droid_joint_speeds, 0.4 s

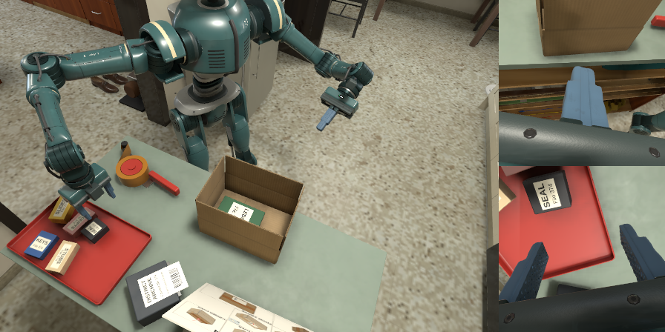R joints 72 106 -80 98 95 -82 -25, 286 -590 150, 2 1 -100, -30 95 1, 74. L joints 51 34 -34 97 -85 76 -39, 507 68 247, 10 -84 -54, -99 -12 0, 0. Torso joints 477. Base. Camera 858 -570 893, -45 43 -79, 64 77 6

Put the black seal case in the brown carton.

[-0.10, -0.01, -0.24, -0.35, 0.08, 0.32, -0.34, 0.33, 0.00, 0.00, 0.00, 0.00, 0.00, 0.00, 0.00, 1.00, 0.001, 0.000, 0.000, 0.000]
